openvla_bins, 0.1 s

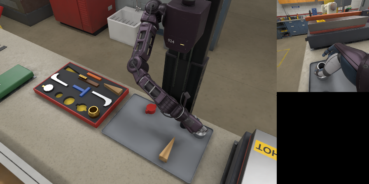R 288 149 916, 62 24 74, 47 64 -60, 32, tips 13 9 104, 13 70 105, 5 37 62, -9 34 55, -19 34 49. Base. Camera 849, 0 -69 -73

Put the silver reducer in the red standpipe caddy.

128 128 128 128 128 128 102 128 128 128 128 128 128 128 128 128 128 128 128 128 128 128 128 128 128
